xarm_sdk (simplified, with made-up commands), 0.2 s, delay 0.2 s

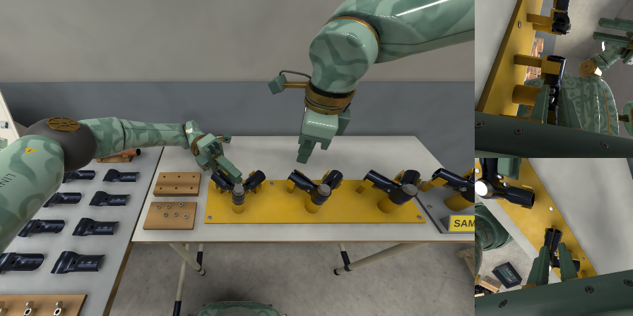R 428 -141 160, -1 0 -100, 94 -33 -1, 16. L 426 3 76, -73 -68 1, -5 6 100, 15. Base. Head 0 50. Camera 172 0 451, 64 0 -77, 0 -100 0
right.set_servo_cartesian([428.4, -141.2, 160.0, -179.3, 0.4, 70.6])
right.set_gripper_position(121)
left.set_servo_cartesian([426.2, 3.2, 76.5, 89.5, -4.4, -46.9])
left.set_gripper_position(119)
base.move(0.0, 0.0, 0.0)
head.move(0.1, 49.9)

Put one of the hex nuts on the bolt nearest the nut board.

right.set_servo_cartesian([428.3, -141.3, 160.1, -179.3, 0.4, 70.6])
left.set_servo_cartesian([420.9, -2.4, 86.4, 89.5, -4.4, -46.9])
base.move(-0.1, 0.1, 0.0)
